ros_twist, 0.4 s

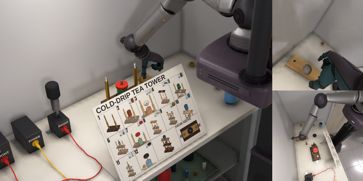R 606 -116 73, 0 0 -100, -8 -100 0, 52, tips 15 1 124, 15 92 125, 7 43 74, -10 40 66, -21 39 60. Base. Camera -546 1045 1170, 60 -55 -59, -70 -71 -5

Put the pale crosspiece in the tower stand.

twist: {linear: {x: -0.001, y: -0.005, z: -0.030}, angular: {x: 0.00, y: 0.01, z: 0.00}}
gripper: {position: 0.051}
thumb: {thumb_x: 0.000, thumb_y: 0.000, thumb_z: 0.000}
index: {index_x: 0.000, index_y: 0.000, index_z: 0.000}
middle: {middle_x: 0.000, middle_y: 0.000, middle_z: 0.000}
ring: {ring_x: 0.000, ring_y: 0.000, ring_z: 0.000}
little: {little_x: 0.000, little_y: 0.000, little_z: 0.000}
cmd_vel: {linear: {x: 0.000, y: 0.000}, angular: {z: 0.000}}
